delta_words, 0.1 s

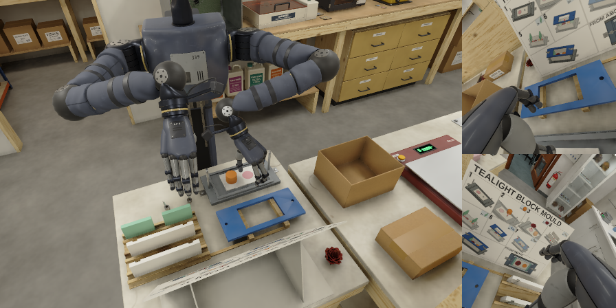R -114 492 489, 0 100 0, 17 0 -99, 96, tips 15 -12 123, 21 106 124, 4 106 125, -13 107 122, -28 104 102. L 34 675 648, 1 100 1, -69 0 72, 66, tips 15 -6 124, 24 -87 125, 6 -87 125, -10 -40 62, -22 -39 56. Base. Camera 774, -3 67 74, 100 4 0

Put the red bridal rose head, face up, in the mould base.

R down 1 tipaway 0 L right 49 up 8 near 40 cw 6 open 1t500500500i500500500m500500500r500499502l500499502 B500500500
